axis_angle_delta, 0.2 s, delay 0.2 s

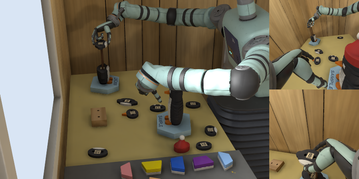R 665 -220 217, 5 75 -66, 100 -8 -1, 34, tips 13 8 105, 13 71 105, 6 38 53. L 490 196 152, -39 -32 -87, -64 77 0, 50, tips 13 3 104, 13 -82 105, 5 -37 62. Base. Camera 626 1424 805, -6 -89 -45, -100 8 -2

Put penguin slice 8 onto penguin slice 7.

right position: -0.2 0.0 -2.3; rotation: 0.00 1.00 -0.03 0.5; gripper: 1.8; thumb: 0.1 1.1 -0.1; index: 0.1 -1.1 -0.1; middle: 0.0 0.0 0.0
left position: 0.1 0.0 0.0; thumb: 0.0 0.0 0.0; index: 0.0 0.0 0.0; middle: 0.0 0.0 -0.1
base: 0.0 0.0 0.0
